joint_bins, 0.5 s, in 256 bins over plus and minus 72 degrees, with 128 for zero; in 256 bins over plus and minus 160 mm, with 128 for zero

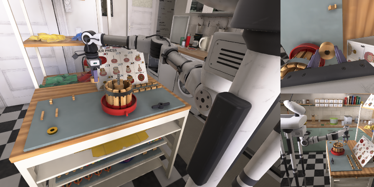R joints 6 102 -94 66 -78 91 -37, 805 292 153, 1 0 -100, 99 12 1, 45. Torso joints 667. Base. Camera 31 349 477, 79 -37 -49, -39 -92 5

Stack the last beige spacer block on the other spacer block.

153 141 143 162 140 135 141 84 128 128 128 128
